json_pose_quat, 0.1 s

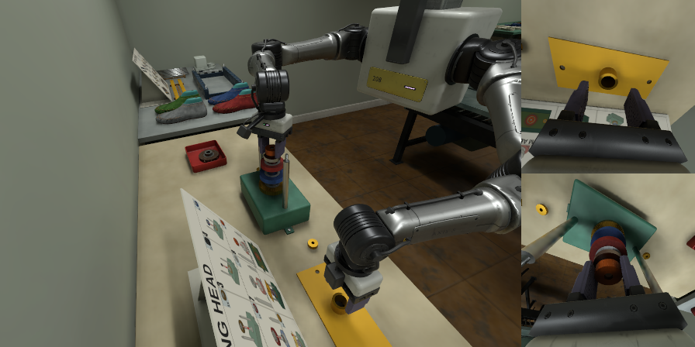R 580 -3 213, 0 -1 -100, 45 -89 1, 38. L 639 349 75, 0 0 -100, 19 98 0, 58. Base. Camera 907 492 572, -40 -69 -60, -85 52 -4
{"right": {"position": [0.580, -0.003, 0.213], "rotation": [0.003, 0.973, 0.230, 0.000], "gripper": 0.038}, "left": {"position": [0.639, 0.349, 0.075], "rotation": [0.000, -0.093, -0.996, 0.001], "gripper": 0.058}, "base": [0.000, 0.000, 0.000]}

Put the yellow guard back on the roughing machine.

{"right": {"position": [0.580, -0.002, 0.213], "gripper": 0.000}, "left": {"position": [0.640, 0.348, 0.076]}}
